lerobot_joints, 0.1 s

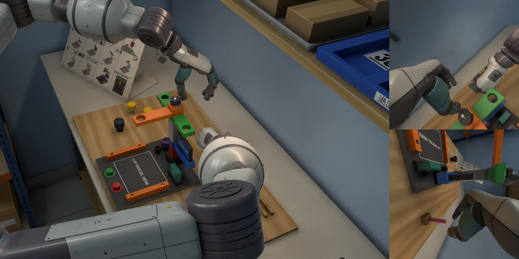R joints 123 20 -123 90 68 -1 -29, 827 148 128, 72 25 -65, -32 95 1, 13, tips 22 34 154, 23 81 154, 8 54 93. L joints 129 58 -102 107 76 -60 40, 760 241 291, -1 0 -100, -97 25 1, 49, tips 17 -24 153, 30 -93 154, 6 -93 155. Torso joints 483. Base. Camera 268 -699 1057, 35 67 -65, 90 -44 3
{"right_j1.pos": 122.6, "right_j2.pos": 19.8, "right_j3.pos": -123.5, "right_j4.pos": 89.7, "right_j5.pos": 68.2, "right_j6.pos": -1.2, "right_j7.pos": -29.3, "right_grip.pos": 11, "right_thumb_x.pos": 21.6, "right_thumb_y.pos": 34.2, "right_thumb_z.pos": 153.5, "right_index_x.pos": 23.4, "right_index_y.pos": 81.2, "right_index_z.pos": 154.4, "right_middle_x.pos": 8.2, "right_middle_y.pos": 54.0, "right_middle_z.pos": 93.2, "left_j1.pos": 129.1, "left_j2.pos": 57.8, "left_j3.pos": -101.9, "left_j4.pos": 107.1, "left_j5.pos": 76.3, "left_j6.pos": -59.8, "left_j7.pos": 40.2, "left_grip.pos": 41, "left_thumb_x.pos": 17.5, "left_thumb_y.pos": -23.8, "left_thumb_z.pos": 153.0, "left_index_x.pos": 29.9, "left_index_y.pos": -93.2, "left_index_z.pos": 154.5, "left_middle_x.pos": 5.6, "left_middle_y.pos": -93.2, "left_middle_z.pos": 154.9, "t1.pos": 482.6, "forward.pos": 0.0, "left.pos": 0.0, "turn_left.pos": 0.0}

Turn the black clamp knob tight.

{"right_j1.pos": 122.5, "right_j2.pos": 19.9, "right_j3.pos": -123.2, "right_j4.pos": 89.8, "right_j5.pos": 68.1, "right_j6.pos": -1.5, "right_j7.pos": -29.4, "right_grip.pos": 11, "right_thumb_x.pos": 21.8, "right_thumb_y.pos": 33.3, "right_thumb_z.pos": 152.9, "right_index_x.pos": 23.3, "right_index_y.pos": 81.5, "right_index_z.pos": 154.4, "right_middle_x.pos": 8.1, "right_middle_y.pos": 54.0, "right_middle_z.pos": 93.2, "left_j1.pos": 128.9, "left_j2.pos": 56.8, "left_j3.pos": -101.2, "left_j4.pos": 109.6, "left_j5.pos": 74.3, "left_j6.pos": -60.9, "left_j7.pos": 44.1, "left_grip.pos": 42, "left_thumb_x.pos": 21.5, "left_thumb_y.pos": -22.8, "left_thumb_z.pos": 153.0, "left_index_x.pos": 29.9, "left_index_y.pos": -93.6, "left_index_z.pos": 154.6, "left_middle_x.pos": 5.7, "left_middle_y.pos": -93.3, "left_middle_z.pos": 155.0, "t1.pos": 482.6, "forward.pos": 0.0, "left.pos": 0.1, "turn_left.pos": 0.0}
